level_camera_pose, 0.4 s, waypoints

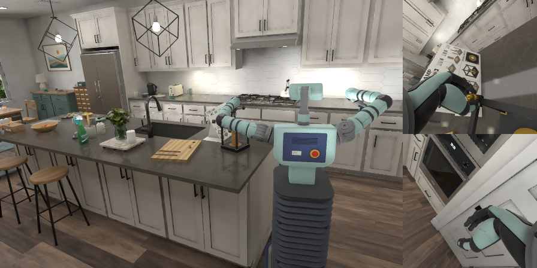R 1125 534 1788, 0 100 0, 96 0 -29, 26, tips 13 19 105, 20 59 106, 6 58 105. L 234 584 2085, -1 100 -1, 7 -1 -100, 12, tips 14 -28 104, 20 -53 105, 5 -53 105. Base. Camera 786, -2 31 95, 100 6 0
R781633697500600500596500471026t500500500i500500500m500500500 L558646771499600499507499400012t500500500i500500500m500500500 B500500500

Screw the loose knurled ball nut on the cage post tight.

R781633697500600500596500471027t500499500 L558646772500600499435499424000t499492497i499504499m500506498
